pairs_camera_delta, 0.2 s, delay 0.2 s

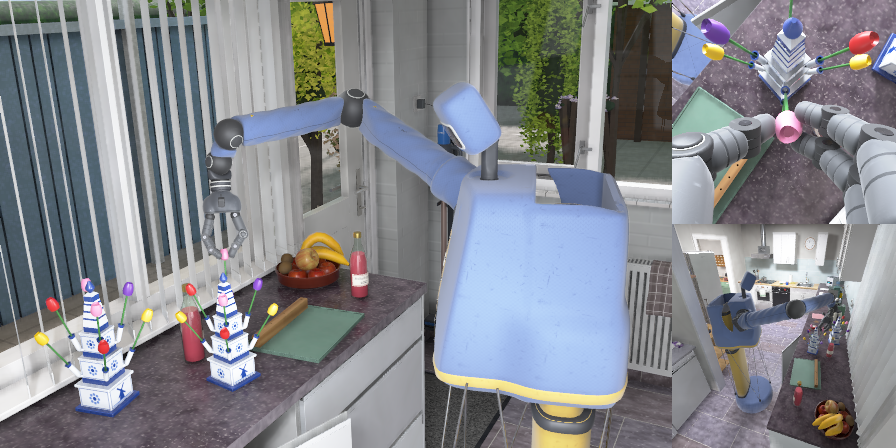R -323 81 2026, 8 100 -2, -99 7 -9, 14, tips 0 -18 175, 15 19 177, -15 17 177. Base. Camera 1950, -5 -96 -29

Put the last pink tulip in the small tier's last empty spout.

position x=+1 y=+12 z=+0 rotation rx=-0.2 ry=-0.1 rz=+0.2 grip=-14 thumb thumb_x=+0 thumb_y=+11 thumb_z=-4 index index_x=+0 index_y=-10 index_z=-3 middle middle_x=+0 middle_y=-9 middle_z=-3 | base forward=+0 left=+0 turn_left=+0.0
